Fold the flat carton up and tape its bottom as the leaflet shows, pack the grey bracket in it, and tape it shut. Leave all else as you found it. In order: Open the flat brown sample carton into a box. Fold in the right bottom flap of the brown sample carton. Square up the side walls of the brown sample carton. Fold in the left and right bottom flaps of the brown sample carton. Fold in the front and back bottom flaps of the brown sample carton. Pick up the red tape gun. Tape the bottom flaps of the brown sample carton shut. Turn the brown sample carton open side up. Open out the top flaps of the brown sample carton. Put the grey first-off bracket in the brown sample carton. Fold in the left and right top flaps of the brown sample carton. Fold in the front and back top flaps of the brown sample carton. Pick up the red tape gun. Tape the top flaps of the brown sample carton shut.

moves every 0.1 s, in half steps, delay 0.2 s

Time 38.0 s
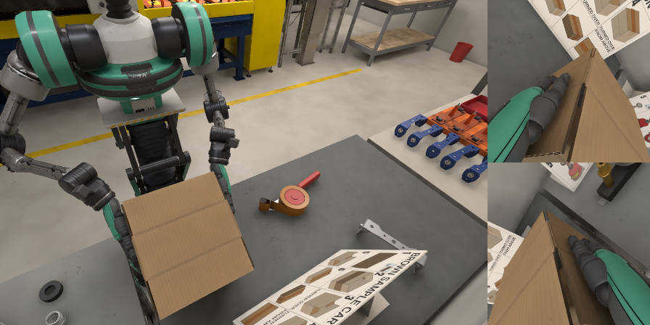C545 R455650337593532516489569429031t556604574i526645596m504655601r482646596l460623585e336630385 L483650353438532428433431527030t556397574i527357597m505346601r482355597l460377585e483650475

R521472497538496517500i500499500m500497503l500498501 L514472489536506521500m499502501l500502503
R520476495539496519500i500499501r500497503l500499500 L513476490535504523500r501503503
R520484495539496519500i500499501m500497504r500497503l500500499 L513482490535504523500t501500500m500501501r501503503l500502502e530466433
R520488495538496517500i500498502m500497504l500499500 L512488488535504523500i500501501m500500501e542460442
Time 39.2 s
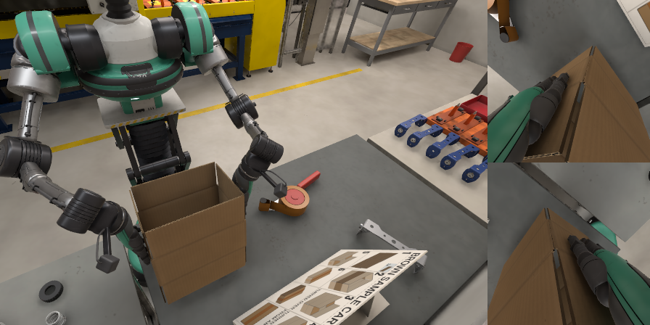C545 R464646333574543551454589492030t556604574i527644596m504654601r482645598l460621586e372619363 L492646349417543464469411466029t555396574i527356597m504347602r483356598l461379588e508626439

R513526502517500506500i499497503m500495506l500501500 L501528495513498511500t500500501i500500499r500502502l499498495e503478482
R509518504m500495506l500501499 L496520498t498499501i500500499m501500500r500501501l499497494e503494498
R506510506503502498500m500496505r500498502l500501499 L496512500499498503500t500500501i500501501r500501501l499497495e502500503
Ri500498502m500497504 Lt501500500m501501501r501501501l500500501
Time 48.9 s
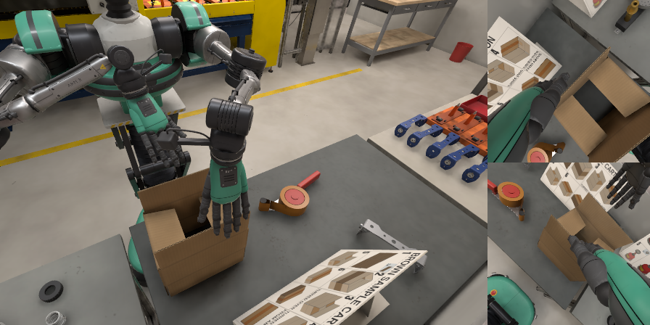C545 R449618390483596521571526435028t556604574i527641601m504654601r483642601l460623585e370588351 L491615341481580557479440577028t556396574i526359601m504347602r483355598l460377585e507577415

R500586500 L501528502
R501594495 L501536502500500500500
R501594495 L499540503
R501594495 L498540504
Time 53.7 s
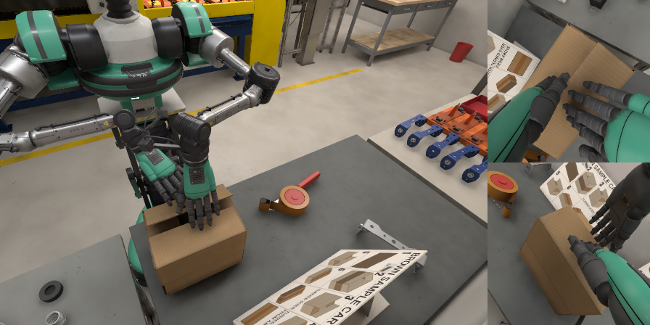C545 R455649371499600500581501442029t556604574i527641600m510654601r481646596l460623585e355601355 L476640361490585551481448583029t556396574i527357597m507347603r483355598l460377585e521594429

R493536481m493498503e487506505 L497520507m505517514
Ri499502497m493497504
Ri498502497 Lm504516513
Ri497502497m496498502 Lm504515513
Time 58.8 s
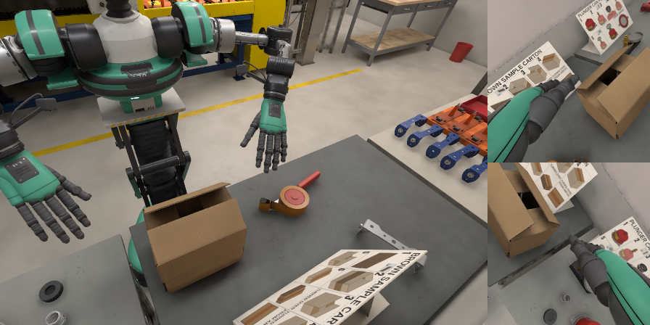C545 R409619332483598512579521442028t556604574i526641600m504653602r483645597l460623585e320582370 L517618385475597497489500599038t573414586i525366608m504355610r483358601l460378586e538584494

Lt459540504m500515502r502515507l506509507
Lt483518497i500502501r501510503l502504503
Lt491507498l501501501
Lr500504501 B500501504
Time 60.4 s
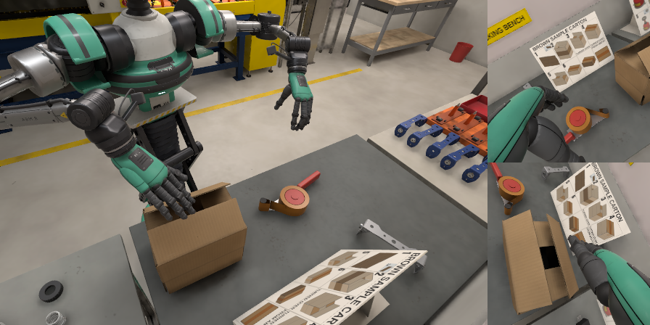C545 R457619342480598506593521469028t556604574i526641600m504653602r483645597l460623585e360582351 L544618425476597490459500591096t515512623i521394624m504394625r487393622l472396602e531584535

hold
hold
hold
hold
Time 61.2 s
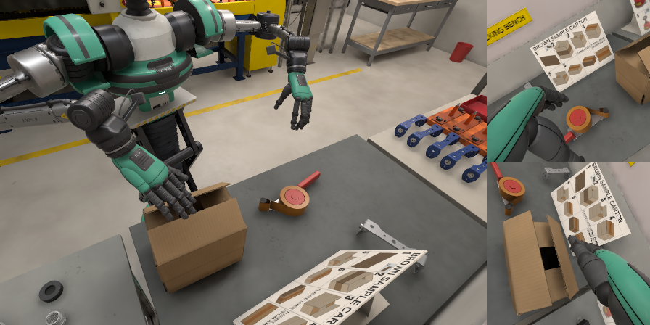C545 R457619342480598506593521469028t556604574i526641600m504653602r483645597l460623585e360582351 L544618425477597490459500591096t515512623i521394624m504394625r487393622l472396602e531584535

L577534477500498500500t500487501i500509501m500510500r500509500l500506503
L591546474498496501500t500485501i500511501m500513501r500512500l500508504
L582548477t500487500i500512500m500513500r500512500
L568558481t500487500i500511500m500512500r500512500l500504502
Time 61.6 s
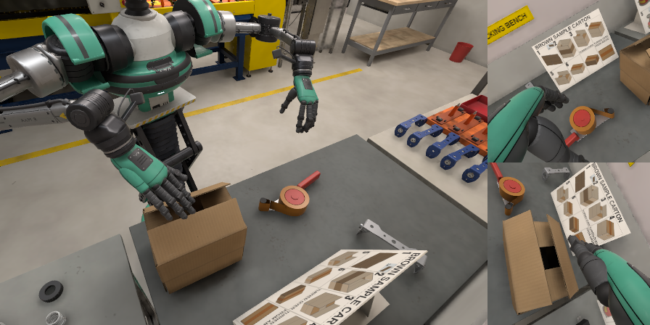C545 R457619342481598506593520469028t556604574i526641600m504653602r483645597l460623585e360582351 L553622422476597490458500591086t515502624i521401626m504401625r487400622l472400604e533589529

L555568483t500487500i500512500m500512500r500512500l500507503
L543586486t500493500i500512500m500512500r500512500l501512503
L533600490500498500500t500495500i500512500m500511500r500512500l501516502
L526608494i500505500m500505500r500505500l500512500
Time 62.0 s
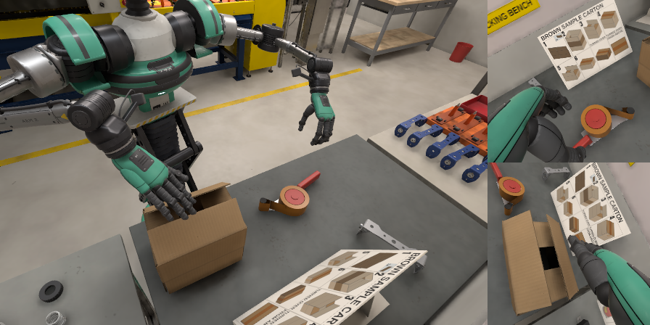C545 R457619341480598506593521469028t556604574i526641600m504653602r483645597l460623585e360582351 L565633418476596489458500591058t515488624i521414625m504415625r488414622l472406607e535593524

L520608495t500497500i500504500m500503500r500504500l500503499
L516606495t500497500l500502500e496534477
L514598496t500499500e496530477
L509562499t500492499i500506499m500503500
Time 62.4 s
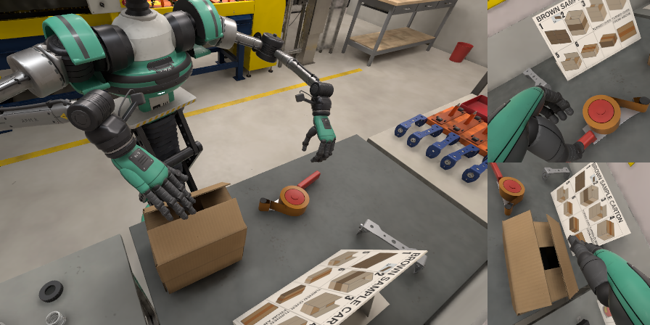C545 R457619342480598506593521469028t556604574i526641600m504653602r483645597l460623585e360582351 L572657416475596489457499590042t515483624i521425626m504425625r488424622l473421609e534603517

L503526501t500499500i500501500m499500500
Li500499500
hold
L497504499
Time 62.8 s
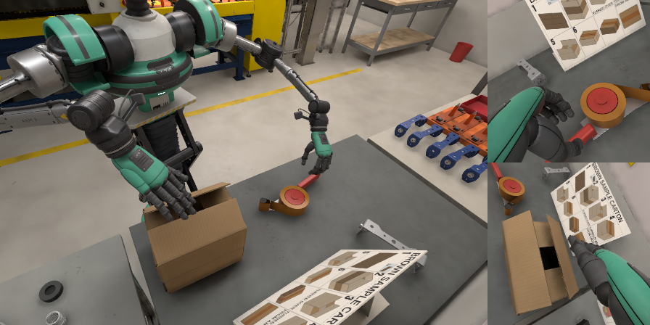C545 R457619341480598506593521469028t556604574i526641600m504653602r483645597l460623585e360582351 L573668416476596489457500590035t515478624i521429625m504427625r488425622l473423609e534605515

L496540498
L493578497
L495594499
L496582498
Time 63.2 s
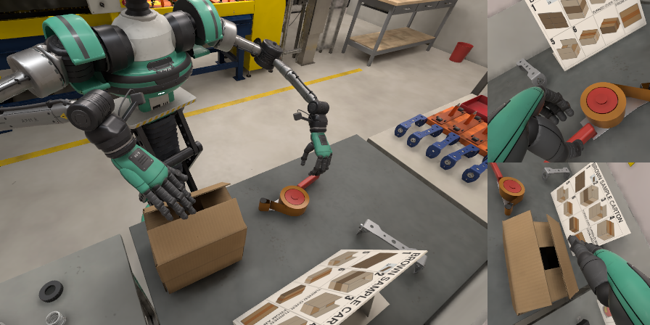C545 R457619342480598506593520469028t556604574i526641600m504653602r483645597l460623585e360582351 L573670416476596489457500590039t515480624i521426625m504426625r488425622l473423609e533606514

L495562496499500498500
L491542493
L487522489
L486508488
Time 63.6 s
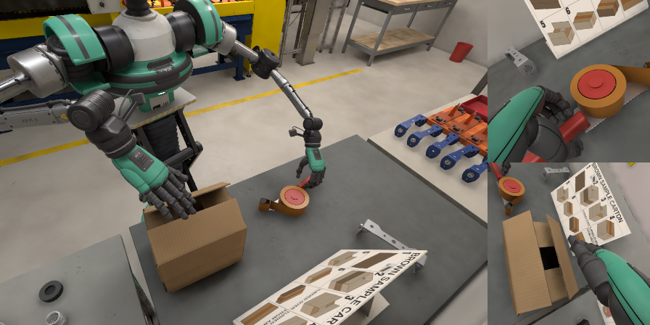C545 R457619342480598506593521469028t556604574i526641600m504653602r483645597l460623585e360582351 L572687415476596489457500590039t515480624i521425625m504426625r488425622l473423609e531614509

L488500491
hold
Li500501500
hold
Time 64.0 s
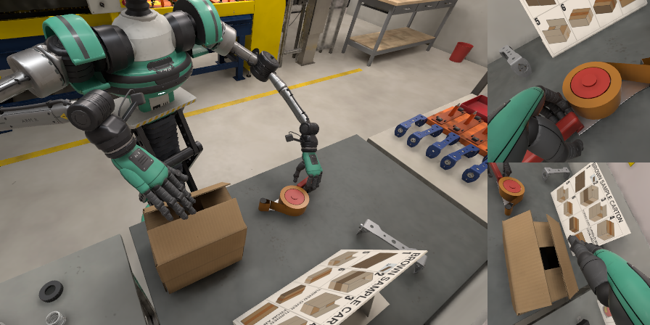C545 R457619342480598506593521469028t556604574i526641600m504653602r483645597l460623585e360582351 L570690413476596489457500590039t515480624i521425625m503426625r488425622l473423609e530615508

Lt500497500i500501500m500503500r500503500l500502500
Lt500495500i500501500m500505500r500505500l500504500
Li500501500r500505500
Lt500496500i501500500m500505500r500505500l500504500
Lt500496500i501500500m500505500r500505500l500504500
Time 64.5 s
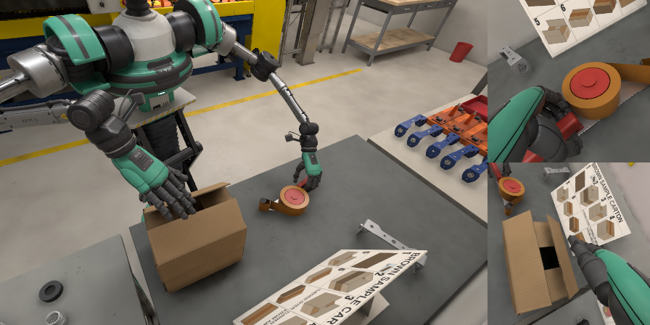C545 R457619342480598506593521469028t556604574i526641600m504653602r483645597l460623585e360582351 L570690413476597489457500590034t515477624i521425625m504429625r488429622l473426609e530615508

Li500499500m501500500r500505500l500504500
Lt500496500i499500500r500505500l500505500
Lt499496500r500505500l500505500
Lt499496500r500505500l500505500
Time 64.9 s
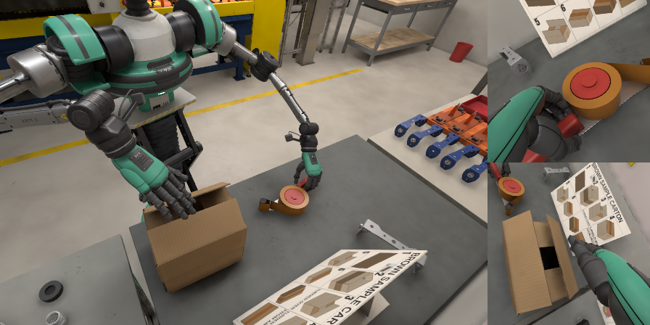C545 R457619342480598506593521469028t556604574i526641600m504653602r483645597l460623585e360582351 L570690413476596488457500590029t516473624i521426625m504431626r488435622l473431609e530615508

Lt500496500r500501500l500506500
Lt500496500l500506500
Lt500496500l500506500
Lt500496500l500506500
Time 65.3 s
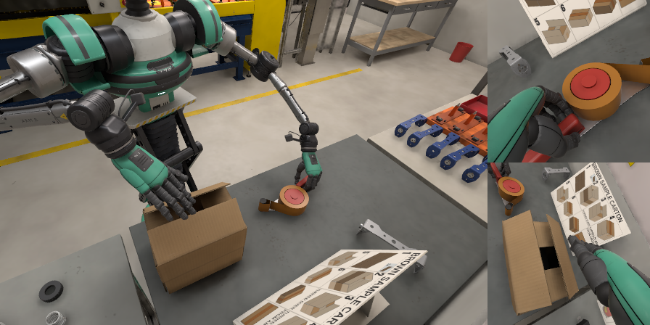C545 R457619342480598506593521469028t556604574i526641600m504653602r483645597l460623585e360582351 L569690413476597489457500590024t515467624i520426625m504431625r487438622l472439610e530615508

Lt500495498i500504499m500502499r500496500l500491500
Lt501485494i500509498m500505498
Lt501487495m500504499
Lt502487495i500508499m500504499
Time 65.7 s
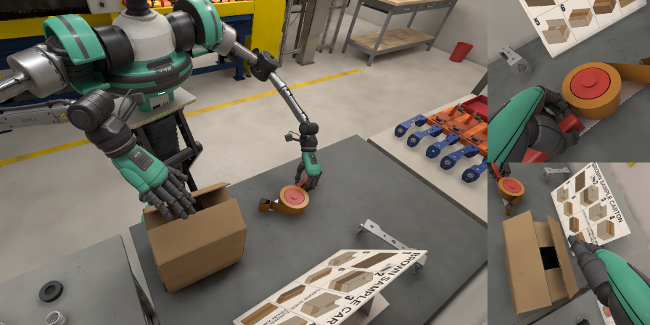C545 R457619342480598506593521469028t556604574i526641600m504653602r483645597l460623585e360582351 L569690413476597489457500590019t515464624i520428625m504432625r487435622l472435610e530615508

Lt502485494i500510498m500505498r500500499
Lt502481492i500511498m500506498r500501499
Lr500502499
Lt502482493
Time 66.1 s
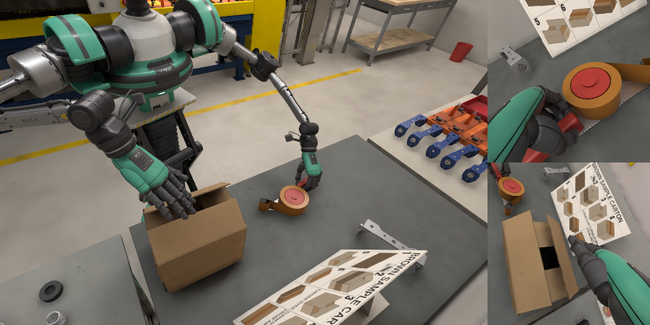C545 R457619342480598506593521469028t556604574i526641600m504653602r483645597l460623585e360582351 L570690413476596488457500590018t515463623i521428625m504432625r487434621l472432610e530615508

Lt502479491i500513497m500507498r500502500
Lt503477490i500514497m500508498r500502500
hold
Lr500501500
L499496498501502497500t502477490
L497478499501504483500
L497456502500508469500t502476489i500515496r501500500
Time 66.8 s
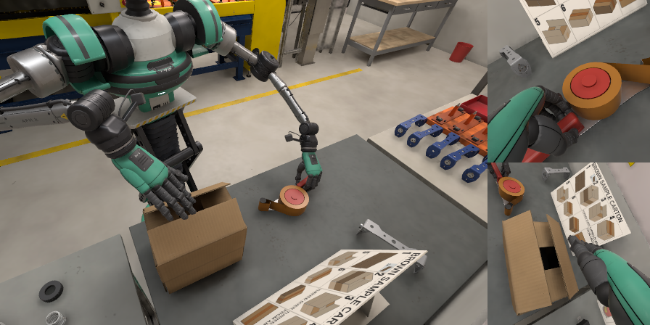C545 R457619342480598506593521469028t556604574i526641600m504653602r483645597l460623585e360582351 L570690413477597488457500590017t516462623i521428625m504432625r487436621l472432610e530615508

L497442502500510461500t503474487i500518495m500510496
L494440501500510461500t502475488r500501499
L493440500500510461500t502476489r500503499
L493446500500510461500r500504499
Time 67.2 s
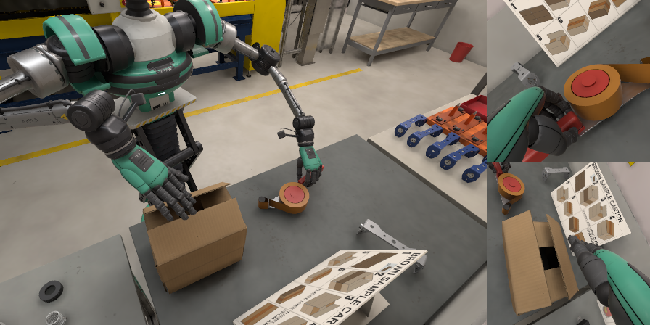C545 R457619341480598506593521469028t556604574i526641600m504653602r483645597l460623585e360582351 L570682413497599490463508592016t516461622i521427625m504432625r488435622l472432610e531611514

L493450500497510460500
L494452501497512460500
L496454500500512461500r500502499
L496456500500510461500
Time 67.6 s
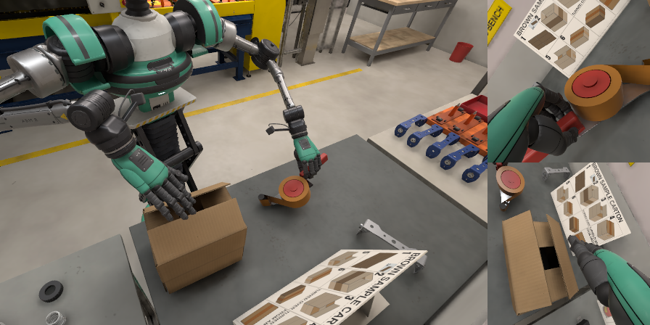C545 R457619341480598506593521469028t556604574i526641600m504653602r483645597l460623585e360582351 L569670413527595488475519595016t516461623i521428625m504432625r488436621l472432610e530607522

L493462500500510461500
L494464501499510459500t501476489r500504499
L494468501499510459500
L497470502499510459500
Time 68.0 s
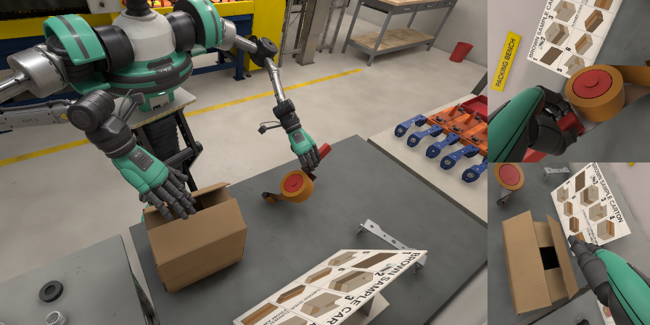C545 R457619342480598506593521469028t556604574i526641600m504653602r483645597l460623585e360582351 L569663413549586486486524596016t516461623i521428625m504432625r488435621l472432610e529607525

L497468502500510461500e492500514
L497460502500510461500e494496513
L496448500499510459500e495494515
L496436500499510459500
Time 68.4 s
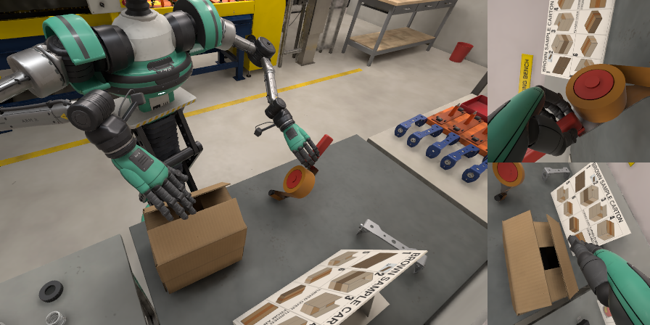C545 R457619342480598506593521469028t556604574i526641600m504653602r483645597l460623585e360582351 L569656413570569481500526597016t514462623i521429625m504432625r487435622l472432610e527608528

L496420500497510460500t505474488i499515496m501510496r501506498l500501500
L497406502498510462500
L498400501499510463500
L500396500500510465500
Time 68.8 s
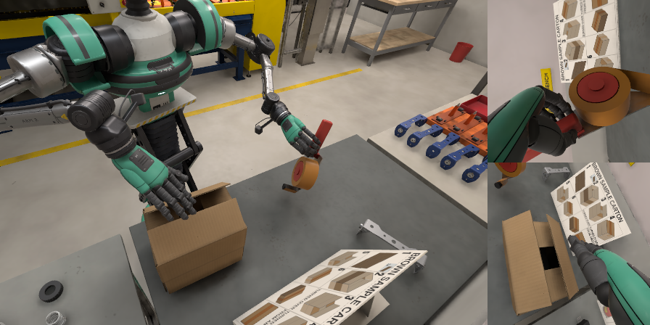C545 R457619341480598506593521469028t556604574i526641600m504653602r483645597l460623585e360582351 L569641413585546475514525596016t514462623i521430625m504432625r488434622l472432610e527606531

L498392497500512477500
L498388492502516487500
L499384487505522497500
L500386484507524503500
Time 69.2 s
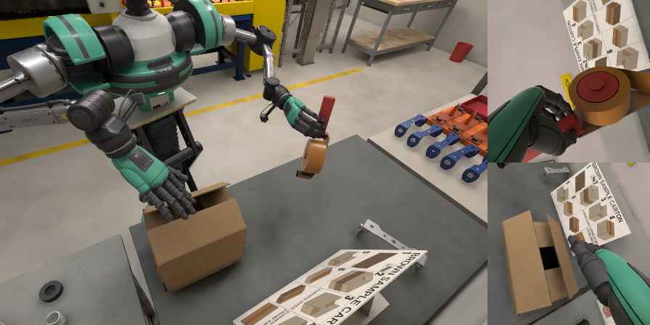C545 R457619342480598506593521469028t556604574i526641600m504653602r483645597l460623585e360582351 L569619413591528469526520594016t514463623i521430625m505432625r488434622l472433610e528599534

L501392486506524506500
L499404487506524506500t505475489
L499422487506526506500
L501436486506526506500
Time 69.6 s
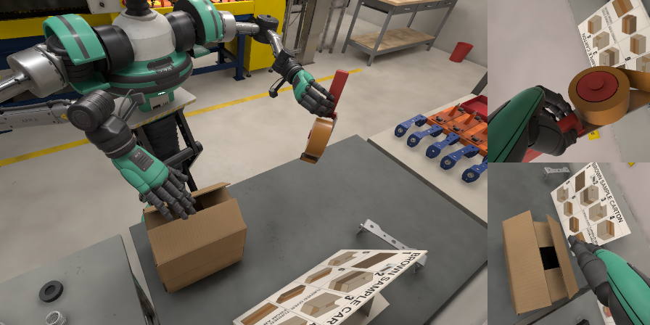C545 R457619341480598506593521469028t556604574i526641600m504653602r483645597l460623585e360582351 L569598409584532456541515590016t514463623i521430625m505432625r488434621l472433610e530588536

L501448483507528508500
L499456479509530507500
L498466478510532508500
L496476474510534508500
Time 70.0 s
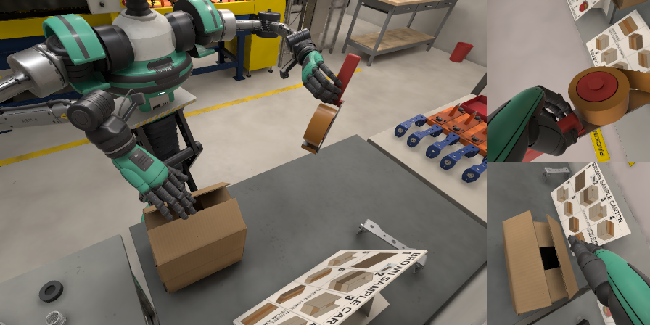C545 R457619342480598506593521469028t556604574i526641600m504653602r483645597l460623585e360582351 L569586406573538443557512581016t515463623i521430625m505432625r488435621l472433610e531583534

L498486473507534508500e519506458
L498490473507534508500e518504457
L499494475509532507500e519508449
L497494476510532508500e519508442
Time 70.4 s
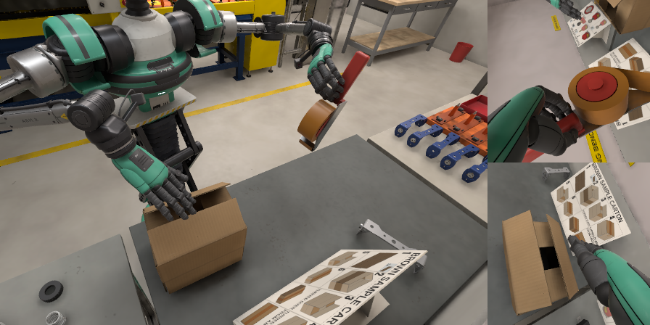C545 R457619341480598506593521469028t556604574i526641600m504653602r483645597l460623585e360582351 L568582400557545431574510567016t515463623i521430625m505432625r488435621l472433610e535583526

L498498478510532508500
L499494479509530507500
L499494487505520504500t505475489r500506498
hold
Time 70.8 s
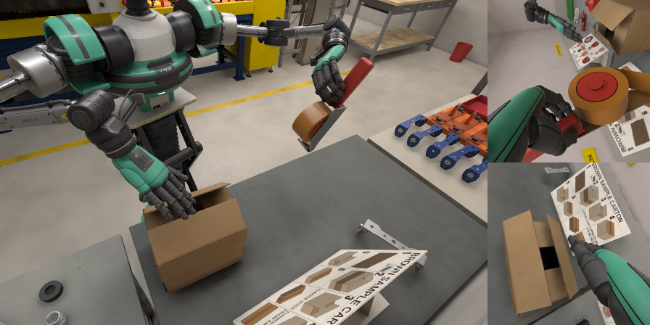C545 R457619342480598506593521469028t556604574i526641600m504653602r483645597l460623585e360582351 L567582395538553424587509549016t515463623i521430625m505432625r488435621l472433610e539584515

hold
hold
hold
hold
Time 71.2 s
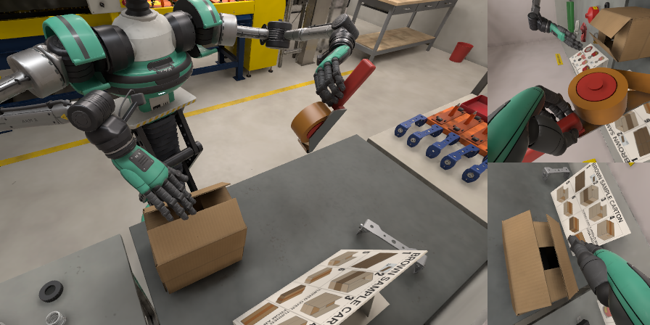C545 R457619341480598506593521469028t556604574i526641600m504653602r483645597l460623585e360582351 L567582393532554422589509544016t516463623i521430625m505433625r488436621l472433610e540584509

B499498496
B497492483
B494484465
L491494496501500502500 B491476449
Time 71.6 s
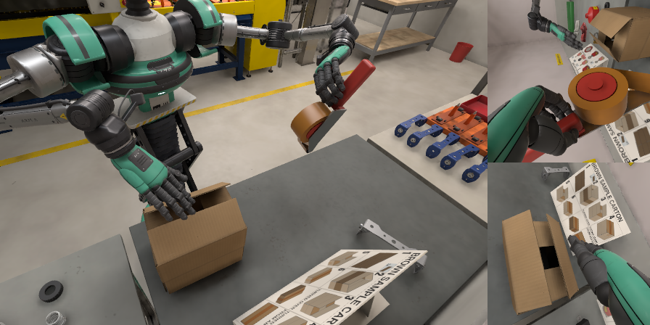C545 R456619341480598506592521468028t556604574i526641600m504653602r483645597l460623585e360582351 L567582392532554422590510543016t516463623i521430625m505433625r488436621l472433610e540584509

B488471438
L485494495 B487469434
B487471436
B489475445
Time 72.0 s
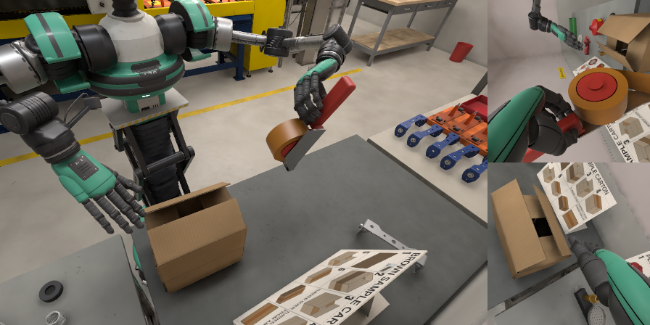C545 R428619334481598509587521455028t556604574i526641600m504653602r483645597l460623585e338582357 L545582368519555419595510529016t516463623i521430625m505433625r488436621l472433610e537584490

B492482459
B496490478
hold
L510500501
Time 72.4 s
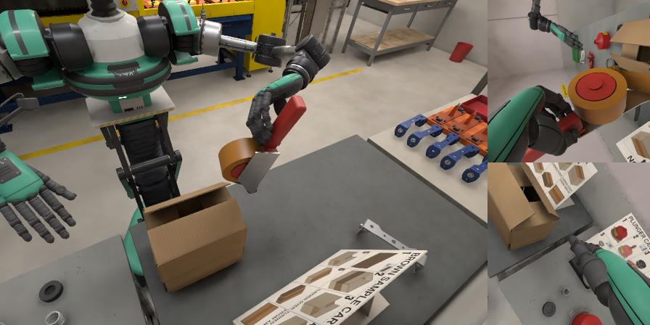C545 R399619332484598512579520443028t556604574i526641600m504653602r483645597l460623585e311582369 L520582349508555417598509516016t516463623i521430625m505433625r488436621l472433610e530584467

hold
hold
hold
hold
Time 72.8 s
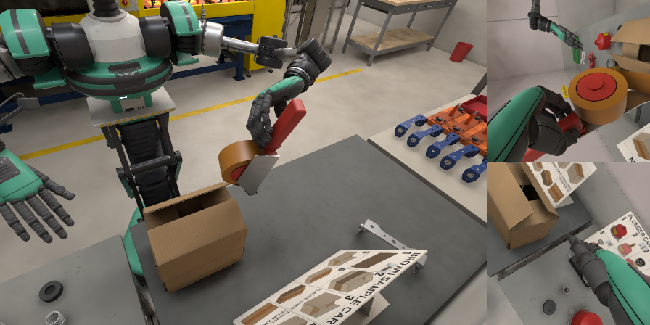C545 R401619331483598512579521443028t556604574i526641600m504653602r483645597l460623585e311582369 L521582348508555417598510516016t516463623i521430625m505433625r488436621l472433610e529584467

hold
hold
R542508517494502494500
R580516534488506488500
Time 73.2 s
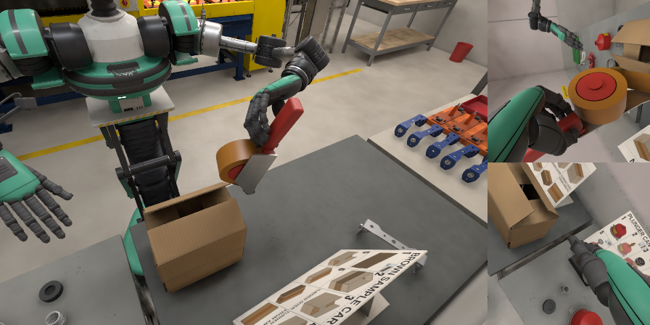C545 R400619331483598512579520443028t556604574i526641600m504653602r483645597l460623585e311582369 L520582348508555417598510516016t516463623i521430625m505433625r488436621l472433610e529584467

R601522545486506485500
R600520543486506485500
R600522543486506485500
R600522543486508485500
